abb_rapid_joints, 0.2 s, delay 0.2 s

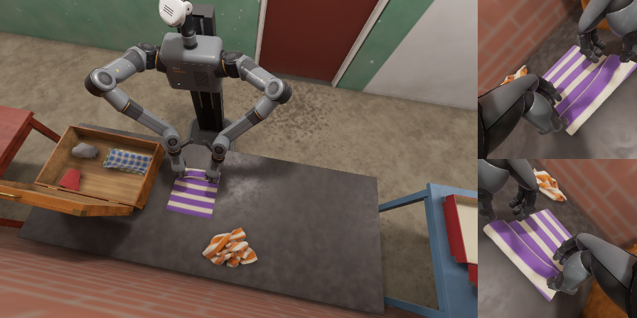R joints 108 44 -126 117 49 -41 109, 528 -16 851, -13 0 -99, 98 17 -13, 37, tips 17 20 123, 26 73 124, 6 73 124, -15 73 121. L joints 98 68 -123 122 46 -34 82, 539 141 852, -13 1 -99, -95 29 13, 36, tips 17 -21 123, 26 -73 125, 6 -74 124, -15 -73 121. Torso joints 618. Base. Camera 930 286 1999, -39 -1 -92, -9 100 3
T_ROB_R: MoveAbsJ [107.8,44.1,-126.0,117.3,49.1,-40.5,109.4], vmax, fine, tool0;
T_ROB_R: g_MoveTo 36.6;
T_ROB_R: Set_thumb [16.8,20.2,123.3];
T_ROB_R: Set_index [25.9,73.2,124.5];
T_ROB_R: Set_middle [5.6,73.4,124.4];
T_ROB_R: Set_ring [-14.9,73.0,121.0];
T_ROB_L: MoveAbsJ [97.7,68.5,-123.2,121.6,46.3,-34.2,81.9], vmax, fine, tool0;
T_ROB_L: g_MoveTo 36.3;
T_ROB_L: Set_thumb [17.2,-20.6,123.5];
T_ROB_L: Set_index [25.9,-73.2,124.5];
T_ROB_L: Set_middle [5.6,-73.6,124.4];
T_ROB_L: Set_ring [-14.9,-73.0,120.9];
Set_torso [618.0];
Set_base [0.0,0.0,0.0];

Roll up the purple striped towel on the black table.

T_ROB_R: MoveAbsJ [103.4,45.3,-126.7,123.9,26.7,-54.0,124.0], vmax, fine, tool0;
T_ROB_R: g_MoveTo 36.4;
T_ROB_R: Set_thumb [16.6,19.8,123.5];
T_ROB_R: Set_index [26.2,73.4,124.6];
T_ROB_R: Set_ring [-14.7,72.9,121.3];
T_ROB_L: MoveAbsJ [86.0,75.1,-119.0,127.5,14.8,-39.9,97.7], vmax, fine, tool0;
T_ROB_L: g_MoveTo 36.6;
T_ROB_L: Set_thumb [17.1,-19.9,123.5];
T_ROB_L: Set_index [26.2,-73.8,124.5];
T_ROB_L: Set_ring [-14.8,-72.9,120.6];
